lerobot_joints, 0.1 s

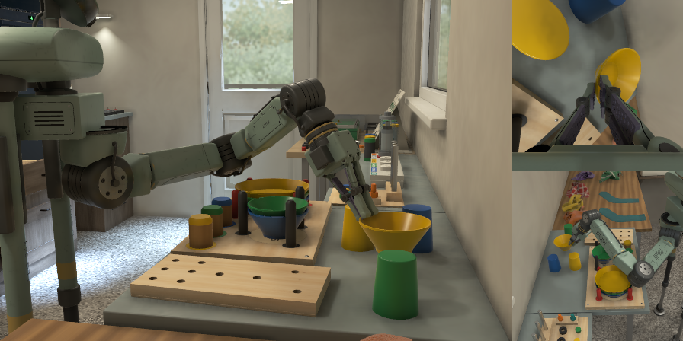R joints -46 89 64 114 -87 -82 67, 741 -154 100, 40 -40 -82, 58 -58 57, 7. Torso joints 522. Base. Camera 501 -1106 351, 5 98 -18, 100 -5 -1
{"j1.pos": -46.4, "j2.pos": 89.2, "j3.pos": 63.9, "j4.pos": 114.1, "j5.pos": -86.7, "j6.pos": -82.4, "j7.pos": 67.4, "grip.pos": 6, "t1.pos": 522.2, "forward.pos": 0.0, "left.pos": 0.0, "turn_left.pos": 0.0}

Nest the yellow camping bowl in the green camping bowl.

{"j1.pos": -48.3, "j2.pos": 92.5, "j3.pos": 58.7, "j4.pos": 113.8, "j5.pos": -92.7, "j6.pos": -85.3, "j7.pos": 68.3, "grip.pos": 0, "t1.pos": 522.7, "forward.pos": 0.0, "left.pos": 0.0, "turn_left.pos": 0.0}
